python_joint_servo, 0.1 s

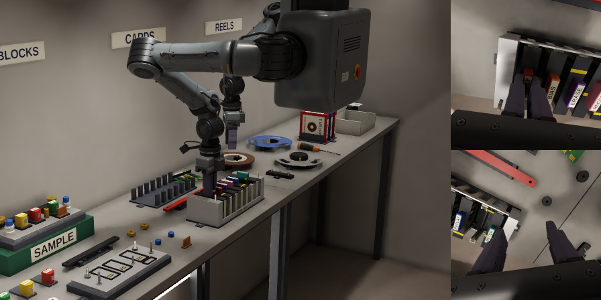R joints 104 31 -126 119 -59 -2 -45, 390 -158 1031, 0 0 -100, 62 -78 0, 60. L joints 91 20 -128 120 -56 -17 5, 308 110 948, 0 0 -100, 1 -100 0, 11. Torso joints 564. Base. Camera -682 1680 1626, 49 -82 -28, -86 -52 1
right.servo_j([1.816, 0.543, -2.192, 2.076, -1.038, -0.043, -0.786])
right.gripper.move(0.060)
left.servo_j([1.585, 0.355, -2.232, 2.102, -0.975, -0.301, 0.086])
left.gripper.move(0.011)
torso.move(0.564)
base.move(0.000, 0.000, 0.000)

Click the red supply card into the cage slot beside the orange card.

right.servo_j([1.824, 0.549, -2.190, 2.084, -1.043, -0.038, -0.784])
left.servo_j([1.541, 0.360, -2.224, 2.073, -0.978, -0.327, 0.061])
left.gripper.move(0.000)
torso.move(0.561)
